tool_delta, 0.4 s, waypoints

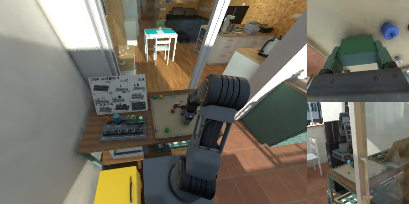R 248 637 434, 1 100 0, 14 0 99, 68. Base. Head -7 47. Camera 693, 0 73 68, 100 0 0

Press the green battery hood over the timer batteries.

R619484457500501546490 B500500500
